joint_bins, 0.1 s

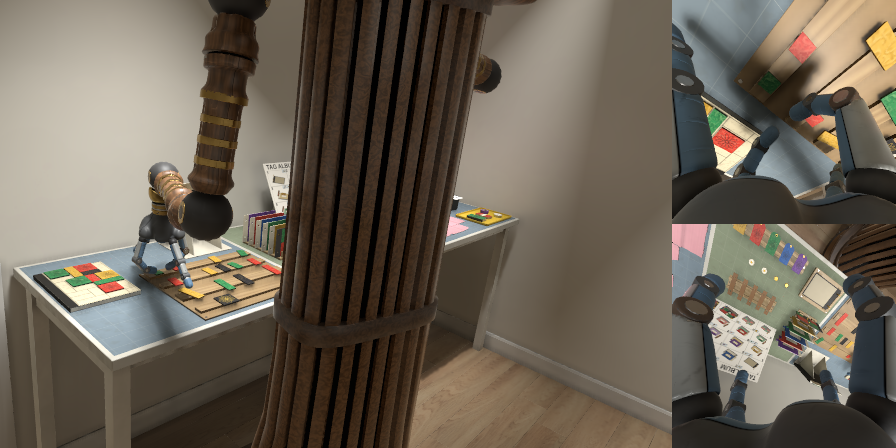R joints 78 77 -90 123 79 -97 -45, 534 -402 1246, 0 0 -100, 0 100 0, 195, tips 0 -110 179, 109 0 179, 0 109 179, -109 0 179. L joints -40 -14 35 104 7 -92 109, 461 271 844, 2 1 -100, 23 -97 0, 28, tips 0 24 163, 143 0 160, 0 -24 163, -145 0 159. Torso joints 610. Base. Camera -937 681 1470, 77 -56 -29, -56 -82 11

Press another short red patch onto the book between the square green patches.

128 128 128 128 128 128 128 255 128 128 128 128 128 128 128 128 128 128 128 128 126 130 119 129 125 127 138 37 128 128 128 128 128 128 128 128 128 128 128 128 128 128 128 128
